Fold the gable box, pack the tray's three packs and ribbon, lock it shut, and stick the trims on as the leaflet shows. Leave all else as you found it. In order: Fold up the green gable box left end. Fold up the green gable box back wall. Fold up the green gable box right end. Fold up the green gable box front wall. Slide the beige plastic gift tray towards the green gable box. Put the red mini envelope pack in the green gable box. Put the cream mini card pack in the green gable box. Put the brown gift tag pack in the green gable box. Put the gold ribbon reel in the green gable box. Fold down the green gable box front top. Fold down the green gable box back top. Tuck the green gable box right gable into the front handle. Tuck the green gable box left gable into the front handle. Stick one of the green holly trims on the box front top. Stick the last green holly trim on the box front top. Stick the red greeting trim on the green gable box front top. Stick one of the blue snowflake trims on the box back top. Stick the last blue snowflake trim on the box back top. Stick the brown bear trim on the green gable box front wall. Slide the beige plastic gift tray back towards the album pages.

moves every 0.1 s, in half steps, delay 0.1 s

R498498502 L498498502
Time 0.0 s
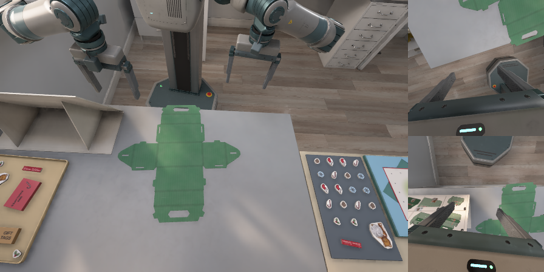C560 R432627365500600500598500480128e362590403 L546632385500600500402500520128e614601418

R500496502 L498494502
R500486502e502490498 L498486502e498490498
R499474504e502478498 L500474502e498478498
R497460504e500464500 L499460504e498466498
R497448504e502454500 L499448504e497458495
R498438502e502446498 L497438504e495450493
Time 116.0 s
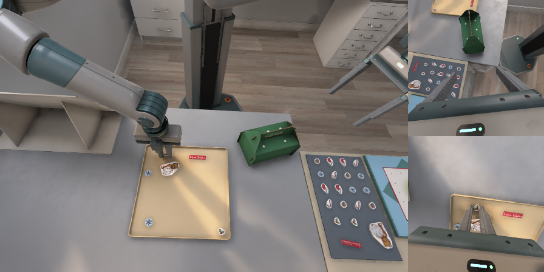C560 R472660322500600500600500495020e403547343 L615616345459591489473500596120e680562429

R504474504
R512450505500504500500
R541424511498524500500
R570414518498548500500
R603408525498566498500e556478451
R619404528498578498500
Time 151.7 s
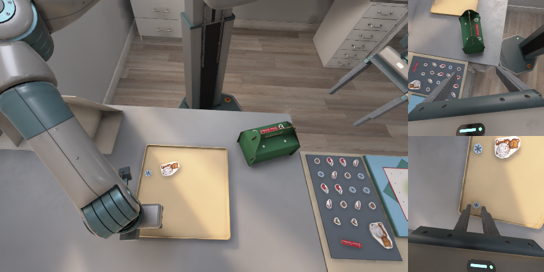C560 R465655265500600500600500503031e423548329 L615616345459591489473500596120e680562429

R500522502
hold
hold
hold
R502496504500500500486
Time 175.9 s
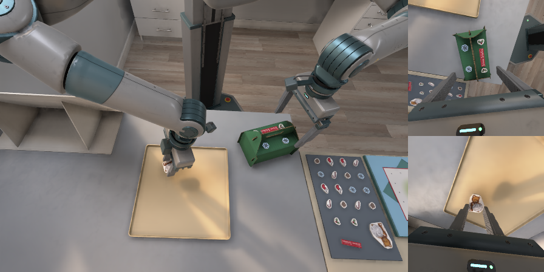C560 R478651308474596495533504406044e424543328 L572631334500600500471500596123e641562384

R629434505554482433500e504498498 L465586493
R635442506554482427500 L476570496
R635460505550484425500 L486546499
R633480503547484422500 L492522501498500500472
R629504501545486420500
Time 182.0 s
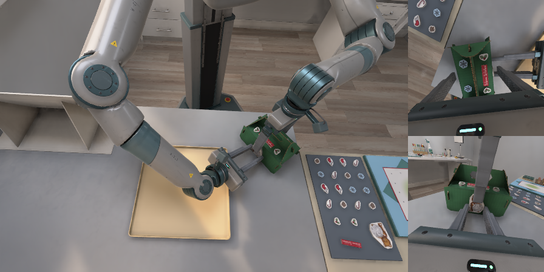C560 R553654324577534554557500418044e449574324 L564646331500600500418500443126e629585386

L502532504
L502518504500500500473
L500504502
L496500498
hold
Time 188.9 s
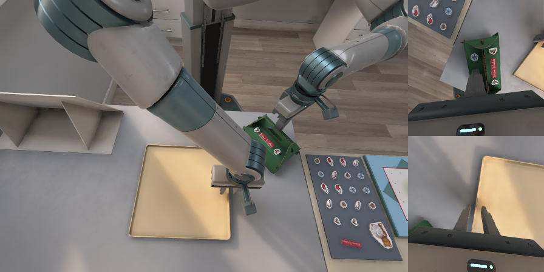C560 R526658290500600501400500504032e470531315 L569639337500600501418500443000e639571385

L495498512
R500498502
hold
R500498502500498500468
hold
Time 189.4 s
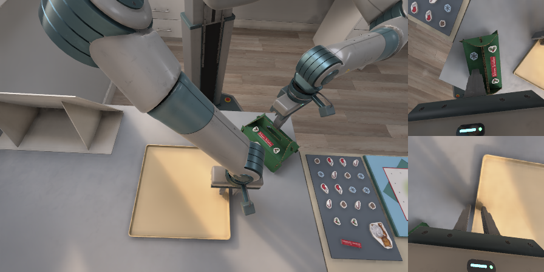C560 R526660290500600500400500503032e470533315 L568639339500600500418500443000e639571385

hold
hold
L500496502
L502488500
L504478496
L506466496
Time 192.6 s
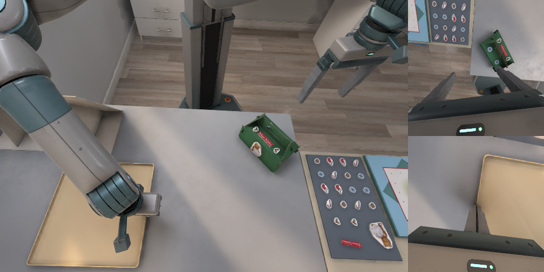C560 R460660273501600500400501503003e418545332 L590603345500600500402500480124e658549394

R384498508e455500532
R384498506e459500532
R384498506e461500533
R384498506e465504531
R384498508e468502529
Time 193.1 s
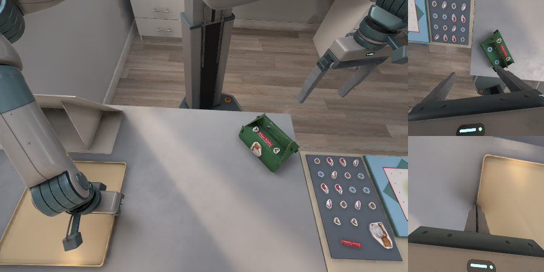C560 R433660274501600500400501503003e406545341 L590603345500600500402500480124e658549394

R384498508
R384498508
R386498506498502502500
R394498505
R404498504
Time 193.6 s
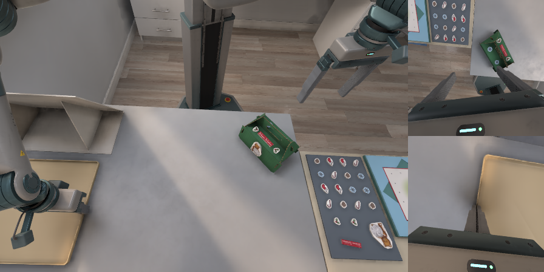C560 R412660275501600501400501503003e401545346 L590603345500600500402500480124e658549394

R420498505498504502500
R430498504
R438498503498506500500
R442498503
R444498503498506500500
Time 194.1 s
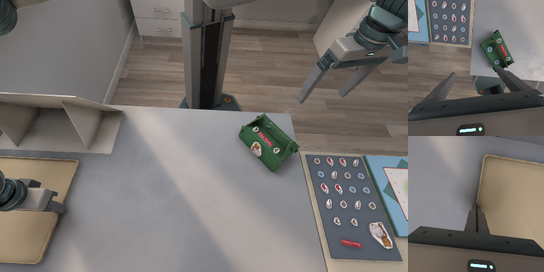C560 R395660276500600501400500505003e398547349 L590603345500600500402500480124e658549394

R448498502
R464498503498504502500
hold
R496498502
hold
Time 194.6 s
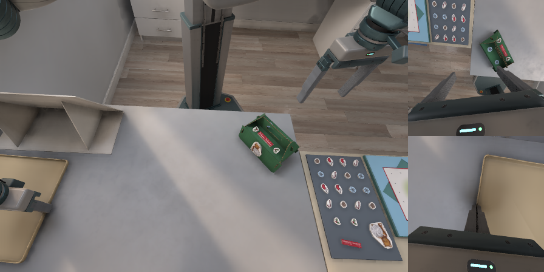C560 R386660276501600500400500508003e398549349 L590603345500600500402500480124e658549394

hold
R500498502498500500523
hold
hold
hold
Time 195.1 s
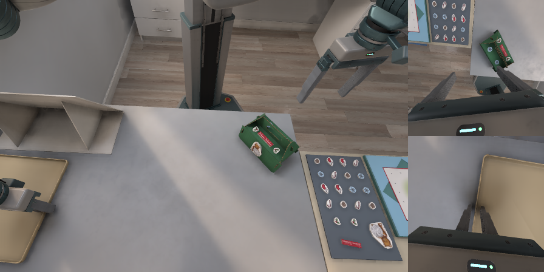C560 R385660276500600500400500508026e398549349 L590603345500600500402500480124e658549394

R502482502
R502462502
R504438504
R510422505
R527416510
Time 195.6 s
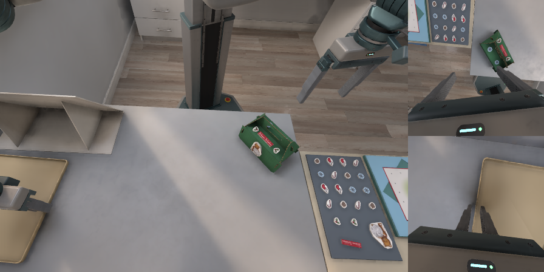C560 R386654276500600500400500508026e396547351 L590603345500600500402500480124e658549394

R552420516
R578430523
R605440531
R623448536
R632454539502500500500
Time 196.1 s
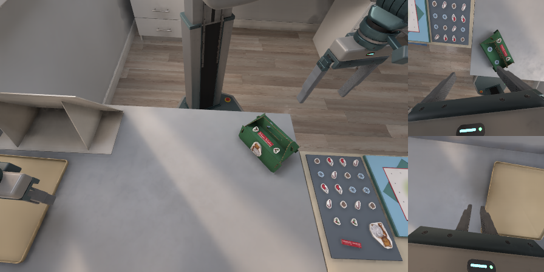C560 R399640280500600499400500508026e390541359 L590603345500600500402500480124e658549394

R634456539
R636456539e507486489 Le500500498
R636456539e512484481
R636456541
R634456541
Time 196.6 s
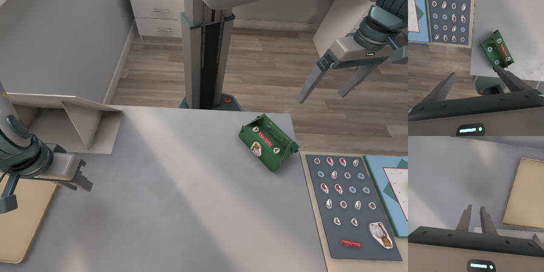C560 R429630287499600499400499508026e389538359 L590603345500600500402500480124e658549394

R634456541
R634456539
R632458539
R621460534e542478452
R601468531
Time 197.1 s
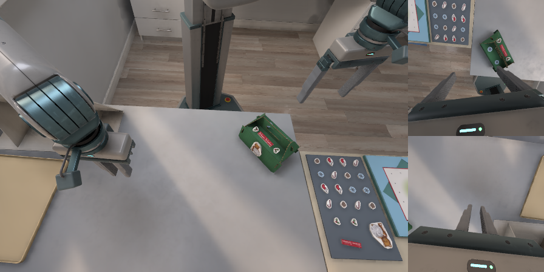C560 R454622294499600500400500508026e394536353 L590603345500600500402500480124e658549394

R572476522
R541486515 L500498504
hold
hold
hold
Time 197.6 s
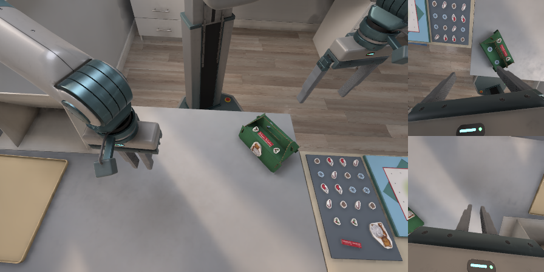C560 R466619297500600500400500508026e399533347 L590603345500600500402500480124e658549394

hold
hold
hold
hold
hold
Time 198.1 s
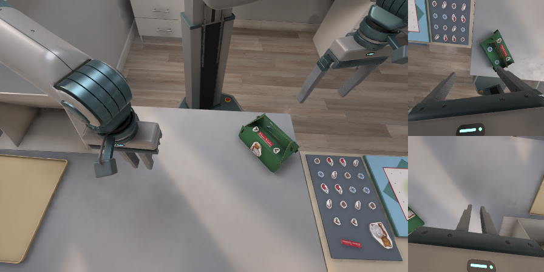C560 R466619297500600500400500508026e399533347 L590603345500600500402500480124e658549394

hold
hold
hold
hold
hold
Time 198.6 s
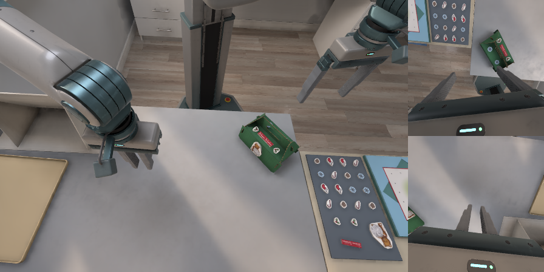C560 R466619297500600500400500508026e399533347 L590603345500600500402500480124e658549394

done
